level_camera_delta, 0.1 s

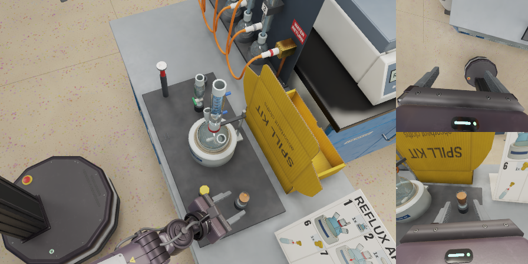R 107 838 202, 72 50 48, 56 0 -83, 53. L -440 665 852, 0 100 0, 50 0 -87, 110. Camera 938, 1 89 45, 100 -1 0

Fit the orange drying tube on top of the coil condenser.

R512508509 L500500500
